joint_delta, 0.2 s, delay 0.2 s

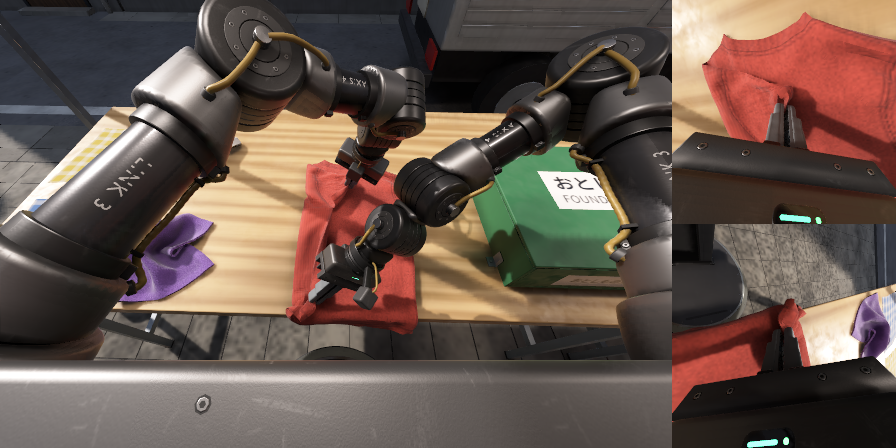R joints 97 15 -121 133 -20 -11 10, 279 37 834, -25 63 -74, 3 77 64, 4. L joints 105 -22 -126 63 -70 16 -32, 582 -39 834, 23 22 -95, -41 -86 -30, 4. Torso joints 634. Base. Head 0 56. Camera 121 0 1318, 56 0 -83, 0 -100 0

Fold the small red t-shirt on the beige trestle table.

R500500500499500501500518 L500500500499501500498518 B500500500
